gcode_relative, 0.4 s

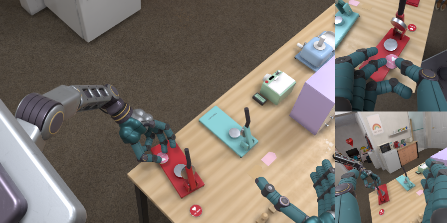R 385 -751 481, 93 36 -7, 33 -90 -29, 202, tips 0 -119 232, 37 116 235, 0 116 235, -37 116 235. L 650 -319 109, -30 -60 -75, -91 42 3, 24, tips 0 27 231, 37 -52 235, 0 -26 236, -37 34 156. Camera -164 -357 1701, 54 1 -84, 3 -100 1

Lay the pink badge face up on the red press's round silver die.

T1 G91 G1 X-0.3 Y0.1 Z0.2
T2 G91 G1 X-4.8 Y-11.8 Z-0.5 A0.0 B0.0 C0.0 S9.3
